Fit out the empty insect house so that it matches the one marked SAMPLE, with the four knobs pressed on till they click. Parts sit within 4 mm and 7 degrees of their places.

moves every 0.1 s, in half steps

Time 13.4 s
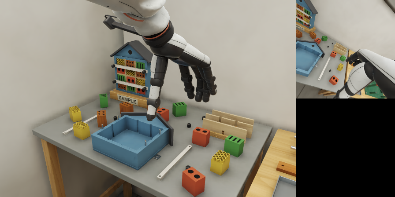C523 R516567399500600500572500569136t521485675i530648677m506649678r482650673l460647646e450489281

R501498497
B504503500
B513510500
B524519500
R502502506 B535527500
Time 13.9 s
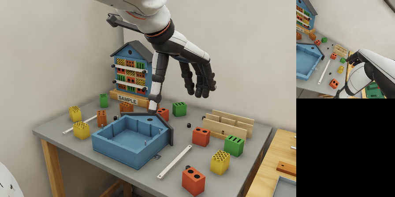C523 R517567408500600500572500569136t521484675i530648677m506649678r482650673l460647646e451489287

B542532500
B545534499
B543533499
B538530500
R499498496 B530524500
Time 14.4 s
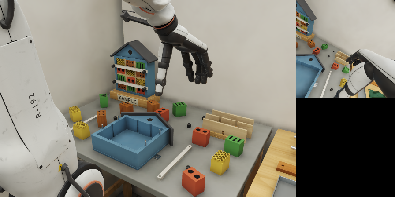C523 R521567435500600500572500569136t521484675i530648677m506649678r482650673l460647646e456489316

B519515500
hold
hold
B500500500
R500504500500500500500
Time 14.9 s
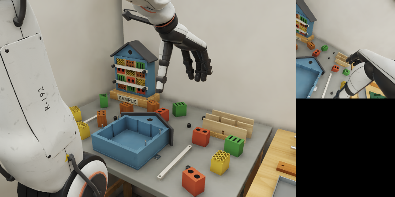C523 R522567440500600500572500569136t521484675i530648677m506649678r482650673l460647646e457489322

R499518503e502516503
R500532500e501534502
R501542497e500542500
R502548499e500542500
R502548499e500542500
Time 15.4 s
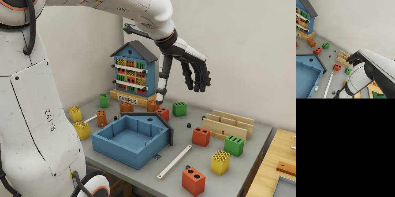C523 R522578441500600499572500569136t521484675i530648677m506649678r482650673l460647646e457497323

R502542499e500542500
R501540497e500542500
R501540497e499542498
R499540498e500540500
R500538500e500540500
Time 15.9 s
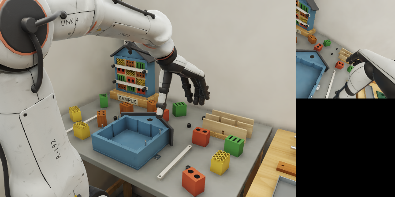C523 R522590441500600499572500569136t521484675i530648677m506649678r482650673l460647646e457508323

R502528499e499540498
R501514497e499530498
hold
hold
hold
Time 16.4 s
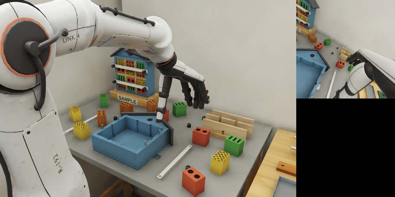C523 R522593441500600500572500569136t521484675i530648677m506649678r482650673l460647646e457514323

hold
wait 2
Ri501500500m501500500r500482502l500495503
Ri503500500m502500500r500445491l503462510
Rm503500500r502414454l509421491
Ri503501500r504429429l510416449
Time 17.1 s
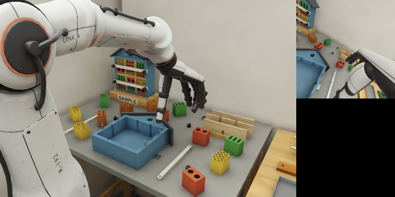C523 R522593441500600499572500569136t521485675i532648677m507649678r482609670l462622655e457514323

Rr502469438l505450434
Rr501494470l501489451
Rr501500493l500501484
R502500499t500501500i500499500m500499500r501500494l501502493
R512498507t500506502i500493501m500493500l501501497
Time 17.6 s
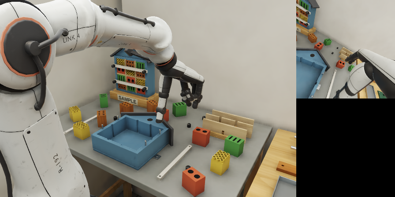C523 R522593441500600499572500569136t521485675i534647678m509649678r486557598l469554587e457514323

R524496518500498500500t500512501i500489500m500488500
R536496524500496500500t500515501i500493499m500488500
R542496530500496500500t500512500m500488500
R545496530502496499500t500510500i500494499m500488500
R545498530502496499500t500512500i500489500m500488500
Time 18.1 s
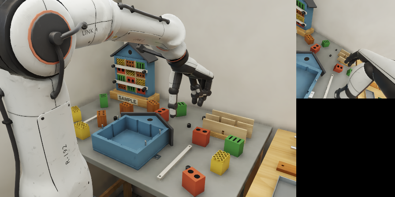C523 R532592448500600499570501571108t521502677i534634678m509631678r486557594l470555585e461513333

R545498530502496499500t500512500i500488500m500488500
R543498531502496499500t500510500i500488500m500488500
R545498530502496499500t500510500i500489500m500488500
R543498529502496499500t500509500i500488500m500488500
R545498530t500509500i500488500m500488500
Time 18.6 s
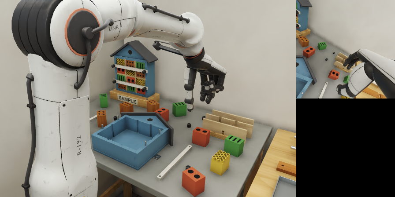C523 R544592456500600499567501574072t522520677i533614678m509611678r486557594l470555585e469514344

R543498531503496498500t500509500i500488500m500488500
R542498530t500509500i500488500m500488500
R543498529502496499500t500510500i500488500m500488500
R542500530502496499500t500510500i500487500m500494500
R542502530502496499500t500511500i500494500m500495500
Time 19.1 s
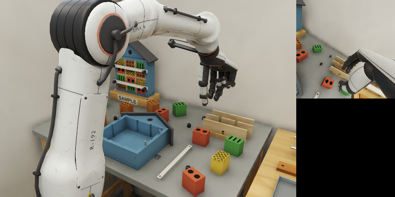C523 R556592465500600499564501577039t522534677i534594678m509593678r486557594l470555585e477516355

R543504529t500506500m500499500
R543506529503496498500t501510497i499494498m500492498r500500498l500500498
R542508530t500502500i500498500m500498500r500500499l500500499
R542510530502496499500t500506498i500497499m500497499
R541516528502496499500t499496501i501502501m500502501l500500501
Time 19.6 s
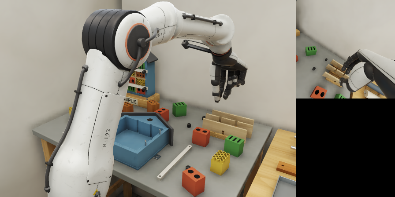C523 R568594474500600499561501579024t522543676i533589678m509589677r486557593l470556584e487521365

R540520526t500501500i500499500m500499500
R537522526502496499500t501510498i499495499m500495498r500500497l501500498
R536528524t500501500i500501500m500501500r500500501l501500500
R531536520504498499500t499498501
R524540515503498498500i501504501
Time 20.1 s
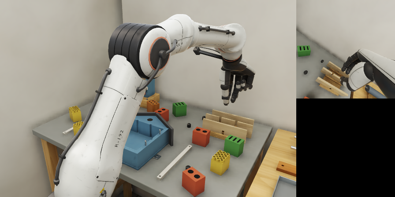C523 R577601481500600499559501581018t522548675i533587677m509587677r486557593l470556583e496528374

R519544511
R513548508
R507548503
R503542501
R500528500
